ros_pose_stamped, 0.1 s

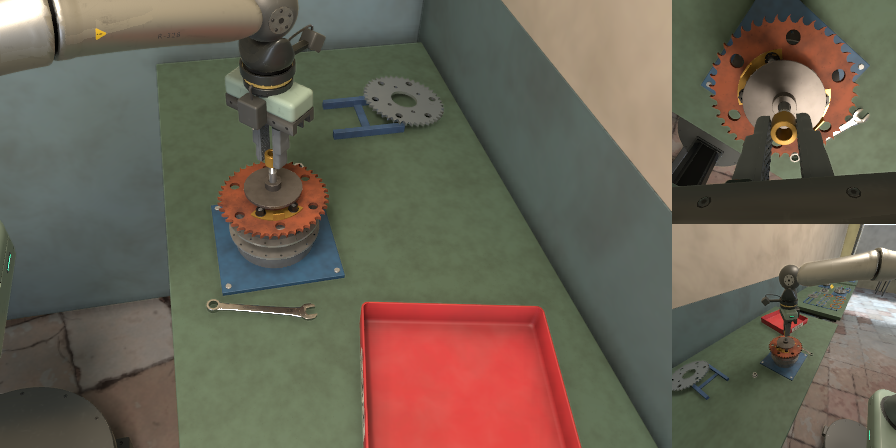R 576 21 184, 1 0 -100, 69 -73 0, 19. Camera 487 -669 777, 18 66 -73, 97 -22 4
pose: {position: {x: 0.5760, y: 0.0206, z: 0.1837}, orientation: {x: 0.929, y: 0.370, z: 0.003, w: 0.002}}
gripper: {position: 0.0191}

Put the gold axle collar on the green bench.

pose: {position: {x: 0.5782, y: 0.0345, z: 0.1947}, orientation: {x: 0.929, y: 0.370, z: 0.002, w: 0.002}}
gripper: {position: 0.0000}
